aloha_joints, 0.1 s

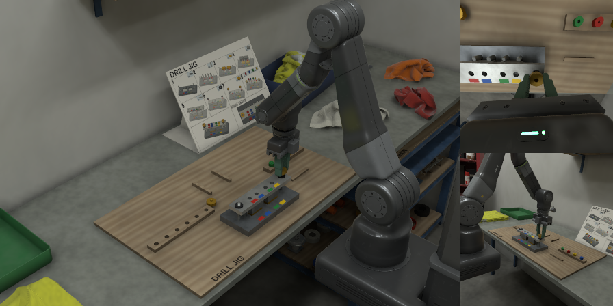R joints 3 34 106 0 39 -10, 447 -85 110, 0 0 -100, 12 -99 0, 27. Torso joints 481. Base. Camera -458 1136 1163, 56 -62 -55, -74 -68 0
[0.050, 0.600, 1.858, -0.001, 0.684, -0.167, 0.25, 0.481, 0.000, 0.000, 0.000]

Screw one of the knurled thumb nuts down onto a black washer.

[0.051, 0.605, 1.858, 0.000, 0.679, 0.346, 0.00, 0.481, 0.000, 0.000, 0.000]
